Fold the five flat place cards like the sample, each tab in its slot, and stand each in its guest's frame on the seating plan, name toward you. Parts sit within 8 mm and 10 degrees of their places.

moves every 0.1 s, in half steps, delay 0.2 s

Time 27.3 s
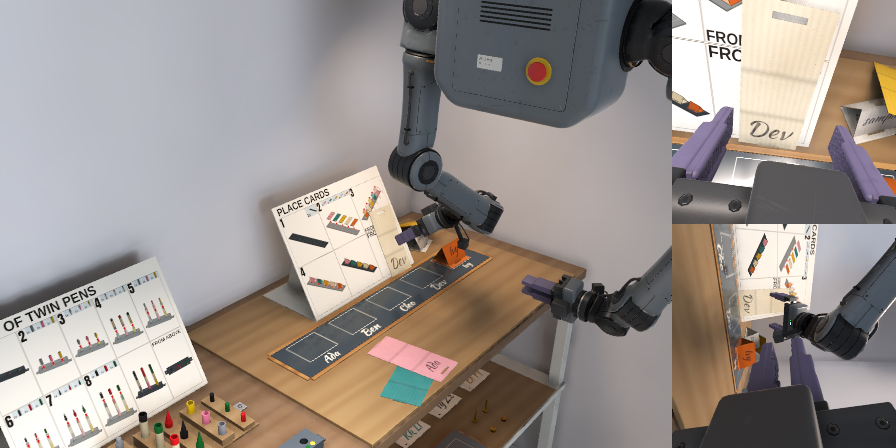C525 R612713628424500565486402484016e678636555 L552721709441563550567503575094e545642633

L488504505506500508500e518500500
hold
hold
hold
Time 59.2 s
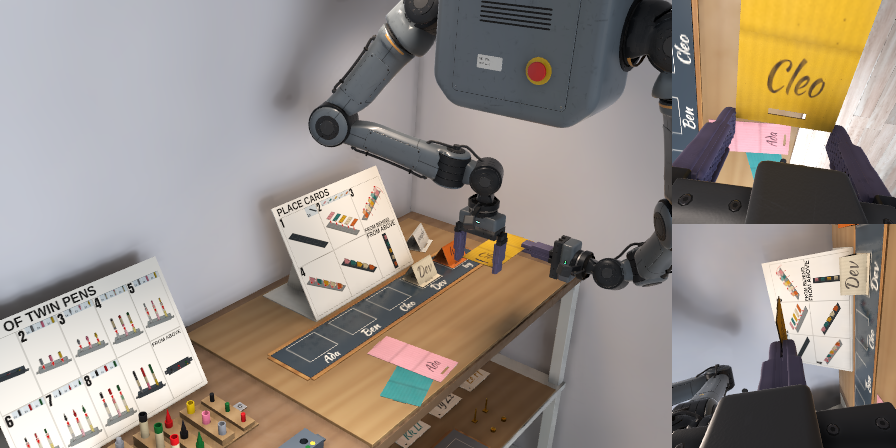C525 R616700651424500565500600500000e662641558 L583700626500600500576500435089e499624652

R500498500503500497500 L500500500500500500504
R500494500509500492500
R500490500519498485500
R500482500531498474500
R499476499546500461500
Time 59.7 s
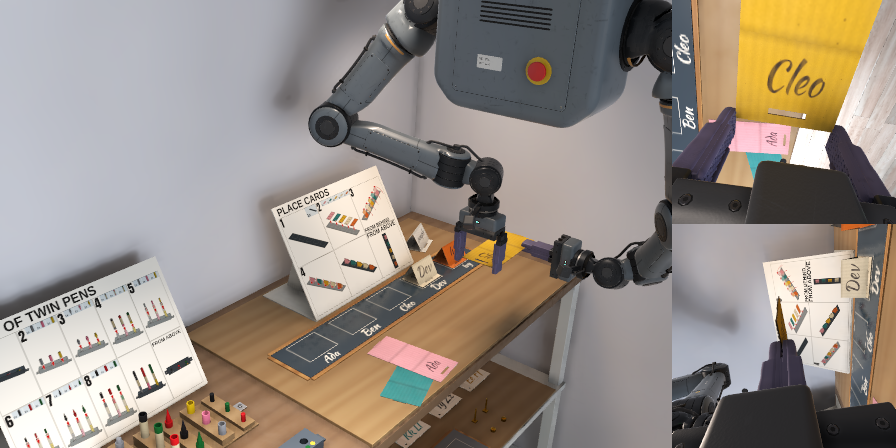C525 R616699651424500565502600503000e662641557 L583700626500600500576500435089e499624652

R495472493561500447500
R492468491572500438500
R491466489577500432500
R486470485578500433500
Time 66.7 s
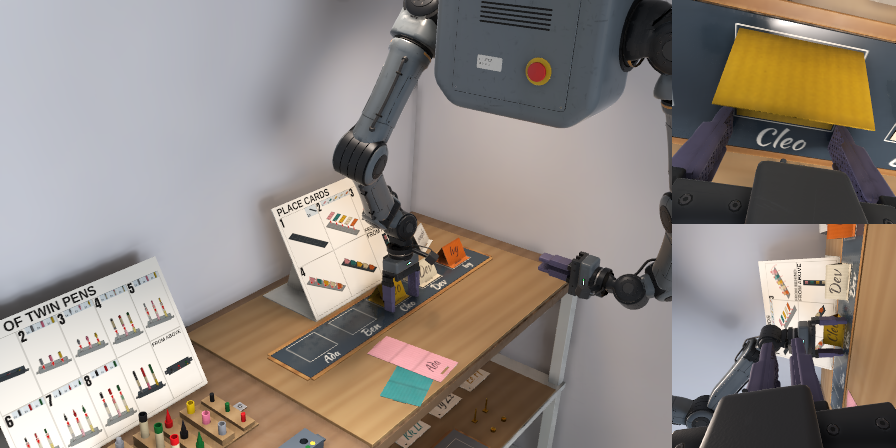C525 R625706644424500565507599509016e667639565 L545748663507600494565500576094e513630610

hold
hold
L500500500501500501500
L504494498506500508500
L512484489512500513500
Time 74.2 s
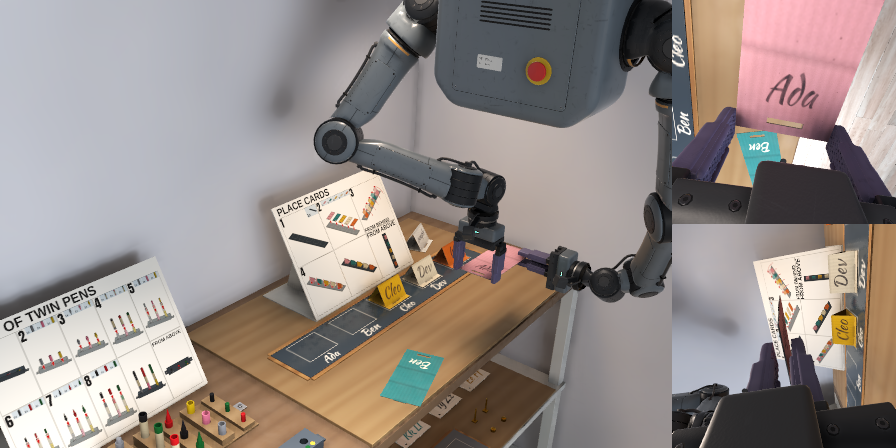C525 R614706649424501565501600500015e660641565 L583707626500600500576500435090e502628633

hold
hold
hold
L500500500500500500504
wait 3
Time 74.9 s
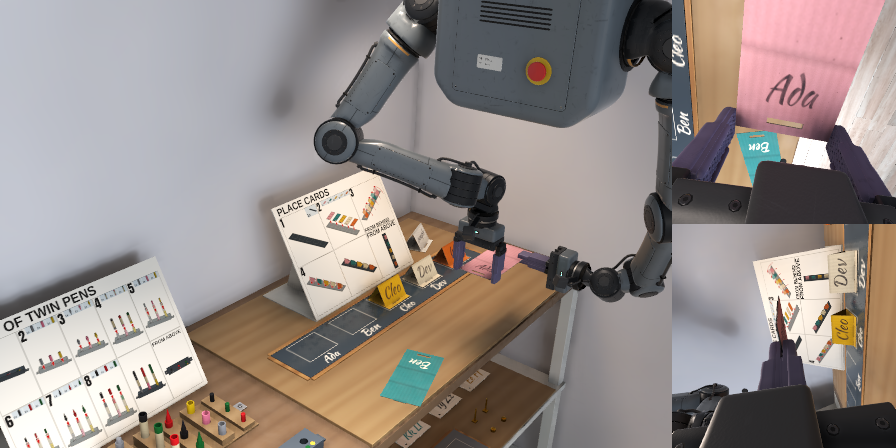C525 R614706649424501565501600500000e660641565 L583707626500600500576500435090e502628633

hold
hold
R504500504
R509498511
R511498512
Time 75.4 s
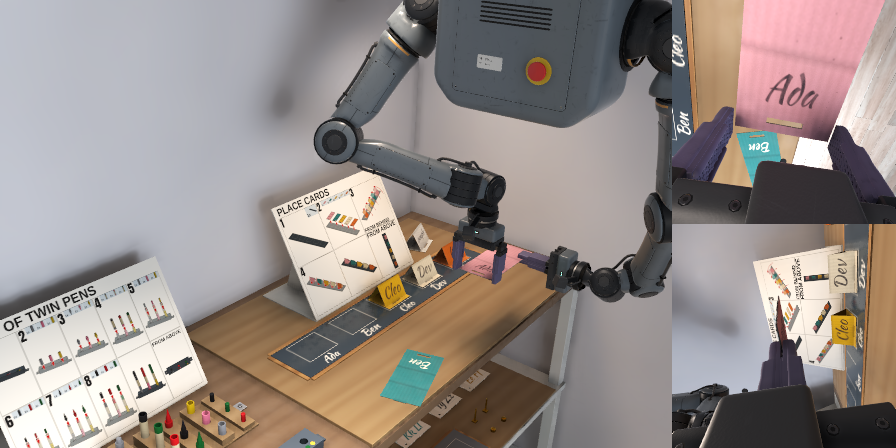C525 R614706649424501565501600500000e660641565 L583707626500600500576500435094e502628633

R506498508501500501500
L500500500500500500491
hold
R500500500
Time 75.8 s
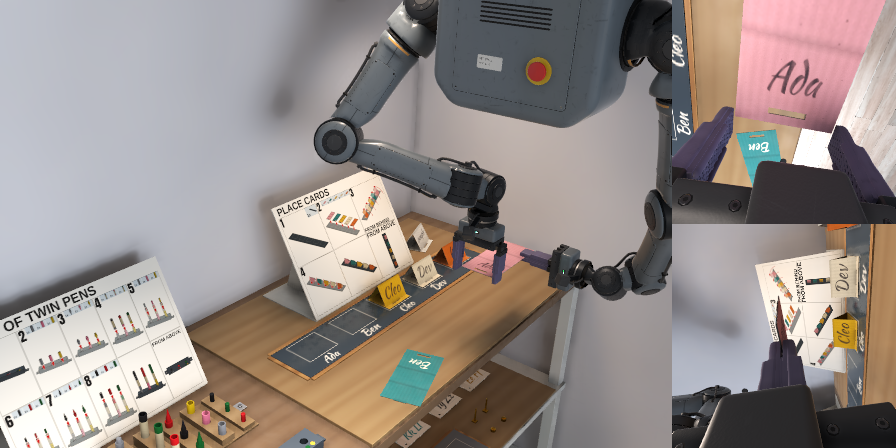C525 R616706651424500565500600500000e661640568 L583707626500600500576500435094e502628633

hold
L500500500500500500492
hold
R500498500503500497500
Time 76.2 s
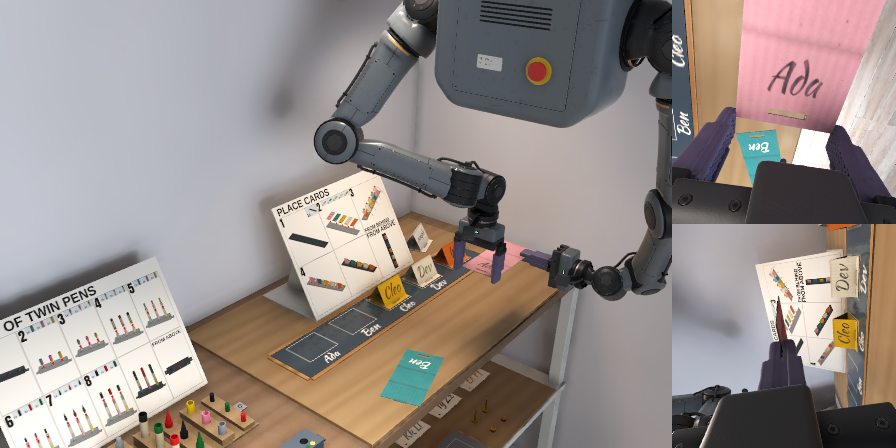C525 R616706651424500565500600500000e661640568 L583707626500600500576500435089e502628633

R501494501509500492500 L500500500500500500504
R500488500520500483500
R500482500534500471500
R498476496550500456500
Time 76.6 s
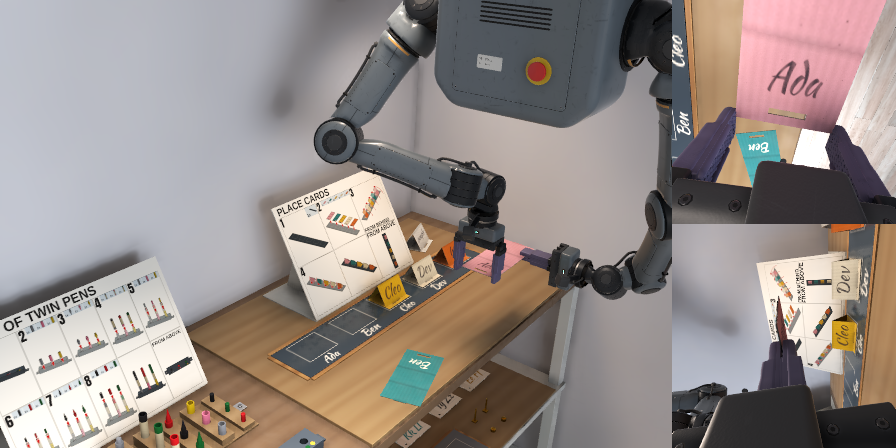C525 R616705651424500565505600506000e661640567 L583707626500600500576500435089e502628633

R495470493563500444500
R492468491573500436500
R489470488577500435500
R488472484578500433500
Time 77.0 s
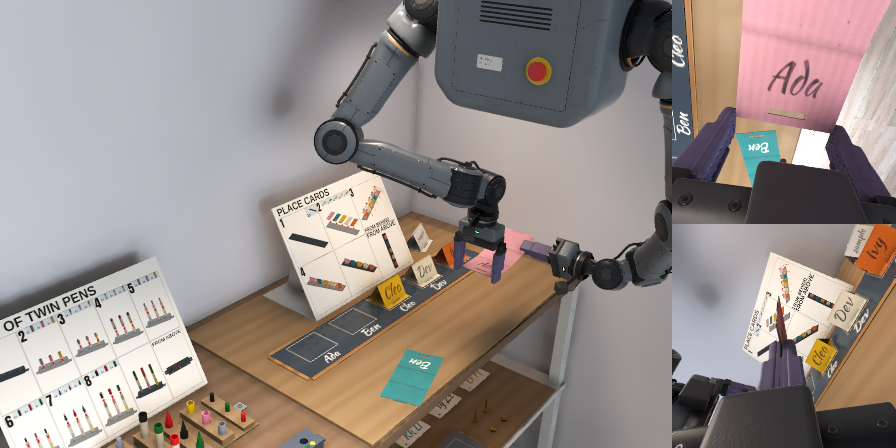C525 R615699650424500565538581544000e662641557 L583707626500600500576500435089e502628633

R485474481578500433500
R482480478578500433500
R480484477578500433500
R480486474578498433500
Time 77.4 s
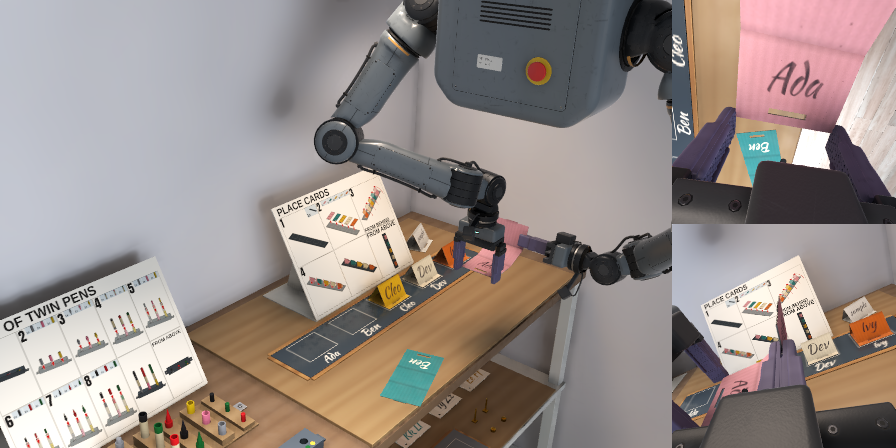C525 R611693647424500565565515575000e666639547 L583707626499600500576501435089e502628633

R479490473578498433500
R480496474578500433500
R479498473578498433500
R479502473577498432500
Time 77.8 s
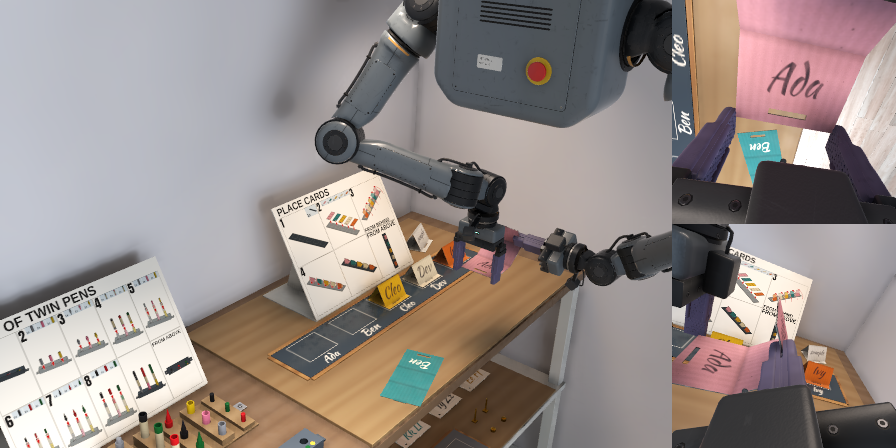C525 R608691642424500565556448565000e671636540 L583707626499600500576501435089e503628634

R480506474577498432500
R479508473578496433500 L501496499500500497500
R479512473577496432500
R480514474574498435500 L500498503
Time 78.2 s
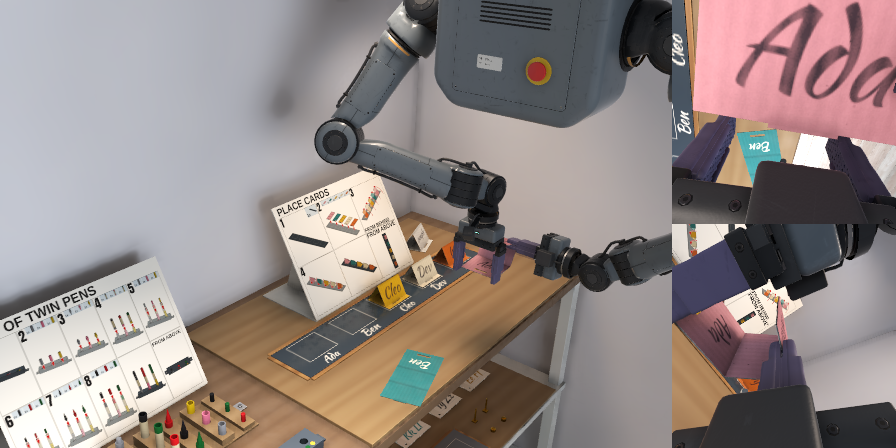C525 R602691636425500566509401510000e675634538 L583707626499600500576501435089e503628633

R480516474570498439500
R485518478559498446500
R489518485547498456500
R492516488534498468500
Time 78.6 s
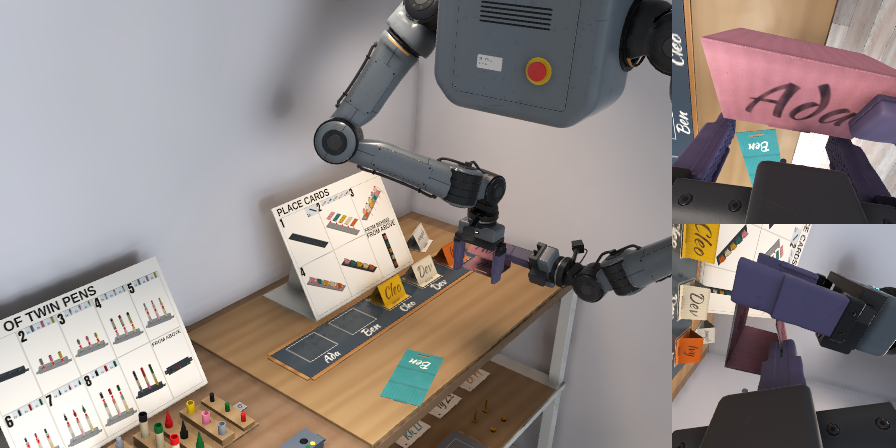C525 R598693631425499566463418457000e678633539 L583707626500600500576500435089e502628632

R495512493521498479500
R500508497511498488500
hold
hold
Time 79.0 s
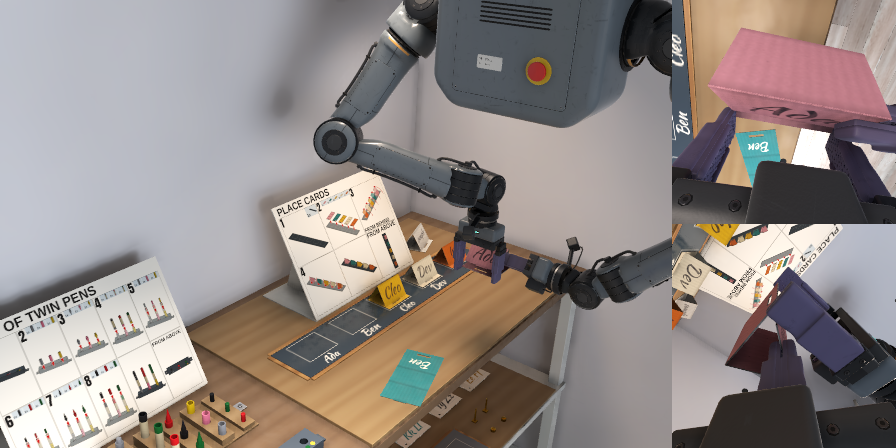C525 R596696628425499566448440440000e678634541 L583707626500600500576500435089e502628632

hold
R500506497507498493500
R498510496513498485500
R498510496515500484500
R498508496512500487500
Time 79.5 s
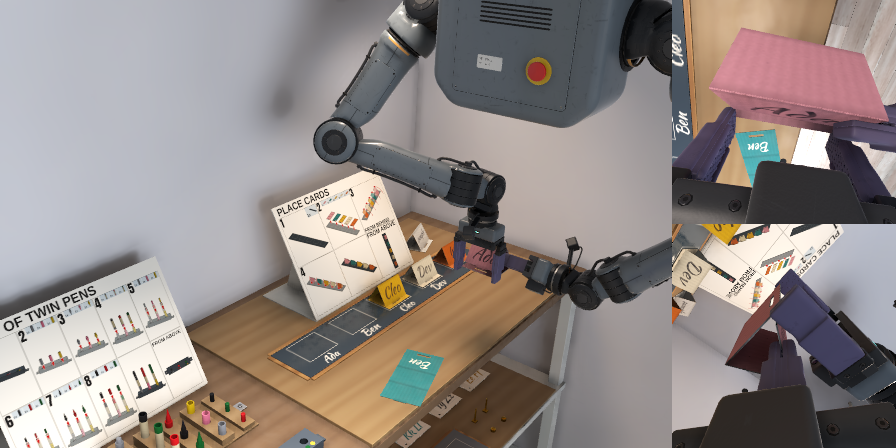C525 R596697628424499565447443437000e678634542 L583707626500600500576500435089e502628632

R500506497507498493500
hold
hold
hold
